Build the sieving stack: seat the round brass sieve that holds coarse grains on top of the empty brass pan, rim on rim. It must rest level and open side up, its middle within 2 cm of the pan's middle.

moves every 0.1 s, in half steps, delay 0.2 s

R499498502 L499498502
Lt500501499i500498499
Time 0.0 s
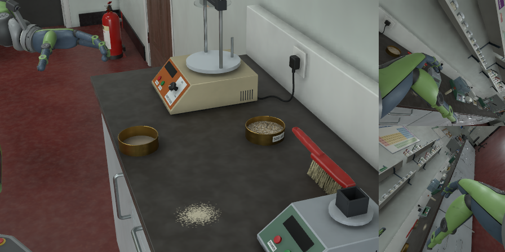C529 R315636453591514540540499408118t515472641i523610644m506610644e208604533 L430609523541517410409503459118t515527641i523390644m506390644e343595648

Lt500507496i500491495m500495497
Lt500514492i500483489m500488493
Lt500519487i500482487m500486490
Lt500515488i500487490m500485489
Li500491493m500490492
Lt500504495m500491493
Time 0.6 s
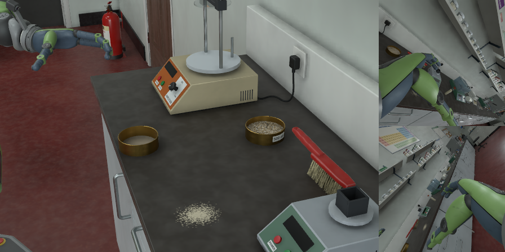C529 R315636453591514540540499408118t515472641i523610644m506610644e208604533 L430609523541517410409503459118t515545630i523372632m506377635e343595648

Li500498498
hold
L505502510502498501500
L516508519502496504500
L537518539506492506500
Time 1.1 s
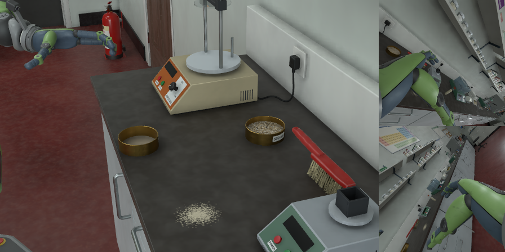C529 R315636453591514540540499408118t515472641i523610644m506610644e208604533 L430609523541517410409503459118t515551624i523366627m506366627e343595648

L558530555508490510500
L574538570511486512500
L585544576513486513500
L587546580515484514500
L589548581515484514500
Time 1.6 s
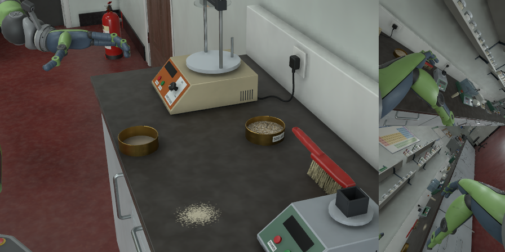C529 R315636453591514540540499408118t515472641i523610644m506610644e208604533 L442616533545525415412500453118t515551624i523366627m506366626e342595648

L589548581514482516500
L590548579514482516500
L591548578514482516500
L589550577515484514500
L589552577515484514500
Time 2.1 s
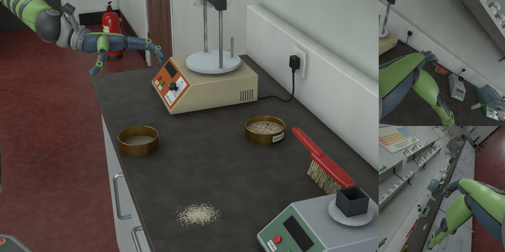C529 R315636453591514540540499408118t515472641i523610644m506610644e208604533 L462627551552539424418496442118t515551624i523366627m506366626e345595644

L590550575513484513500
L591550573513482513500
L591552573515482514500
L589554572515482514500
L590556570515484514500
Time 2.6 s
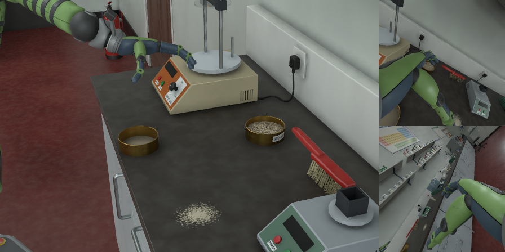C529 R315636453591514540540499408118t515472641i523610644m506610644e208604533 L483640567555553436427494432118t515551624i523366627m506366626e354595637

L592556569513484513500
L592558569515482514500
L593560567515482514500
L592562564515482514500
L592564560513484513500
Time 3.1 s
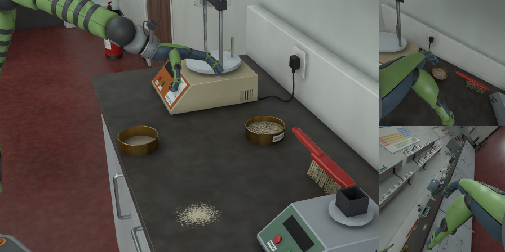C529 R315636453591514540540499408118t515472641i523610644m506610644e208604533 L503654583556566449437494423118t515551624i523366627m506366626e369599624

L592566557513484513500
L592570553513482513500
L593574548515482514500
L588578536513482513500
L581580525513484513500
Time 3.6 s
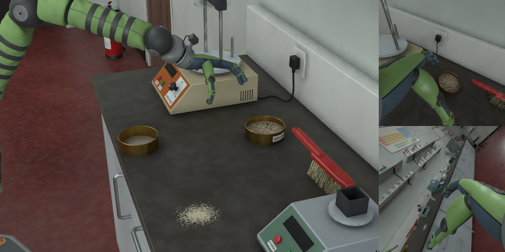C529 R315636453591514540540499408118t515472641i523610644m506610644e208604533 L524670597553576464447496415118t515551624i523366627m506366626e389612612

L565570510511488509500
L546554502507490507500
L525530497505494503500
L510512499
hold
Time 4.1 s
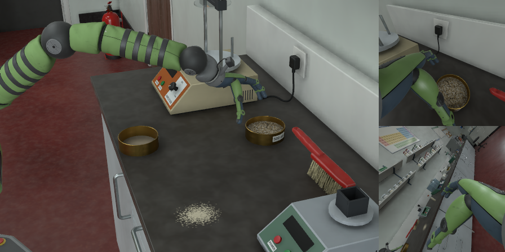C529 R316636453591514540540499408118t515472641i523610644m506610644e208604533 L539686601549584475456499410118t515551624i523366627m506366626e405629605

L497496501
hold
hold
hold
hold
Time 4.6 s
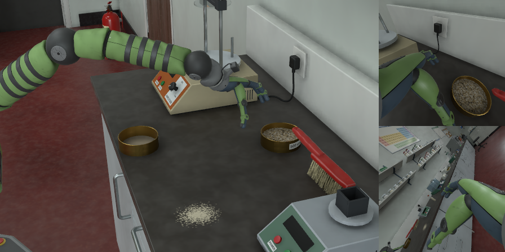C529 R315636453591514540540499408118t515472641i523610644m506610644e208604533 L540687601549584477457500410118t515551624i523366627m506366626e406630605

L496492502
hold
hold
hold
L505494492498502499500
